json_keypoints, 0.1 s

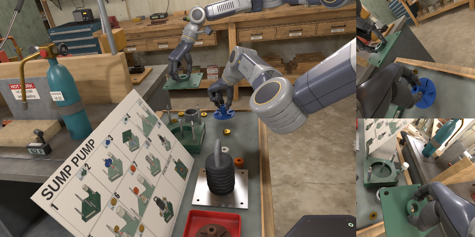R 594 -340 182, 0 0 -100, 78 63 0, 34, tips 14 21 124, 24 71 125, 5 70 125, -10 43 56, -22 41 51. L 439 -241 85, 0 0 -100, -68 73 0, 13, tips 15 -33 124, 24 -59 125, 7 -63 125, -10 -40 59, -21 -40 54. Base. Camera 441 638 546, 18 -85 -49, -98 -12 -15
{"right": {"points": [594.1, -339.4, 301.5, 572.3, -356.6, 181.6, 614.8, -322.5, 181.4], "thumb": [13.8, 21.1, 124.1], "index": [24.0, 70.7, 125.3], "middle": [5.4, 70.4, 125.1], "ring": [-9.9, 42.9, 56.1], "little": [-21.7, 41.5, 50.7]}, "left": {"points": [438.7, -241.3, 204.6, 427.7, -229.0, 84.6, 450.4, -253.2, 84.6], "thumb": [15.3, -32.6, 123.7], "index": [23.8, -59.0, 124.7], "middle": [6.7, -62.6, 125.1], "ring": [-9.6, -40.0, 59.2], "little": [-21.2, -39.8, 53.6]}, "base": [0.0, 0.0, 0.000]}

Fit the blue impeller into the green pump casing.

{"right": {"points": [593.7, -338.5, 305.4, 577.6, -351.3, 185.5, 608.8, -326.3, 185.3], "thumb": [18.1, 64.1, 106.2], "index": [21.1, 47.1, 117.3], "middle": [5.3, 48.7, 115.6], "ring": [-10.0, 43.2, 56.0], "little": [-21.3, 41.5, 50.7]}, "left": {"points": [447.9, -213.3, 241.8, 441.2, -205.6, 121.8, 454.9, -220.3, 121.8], "thumb": [16.3, -45.6, 119.7], "index": [22.8, -53.1, 122.7], "middle": [6.1, -55.7, 122.2], "ring": [-9.6, -40.9, 57.1], "little": [-21.1, -40.7, 52.1]}, "base": [0.1, -0.3, 0.000]}
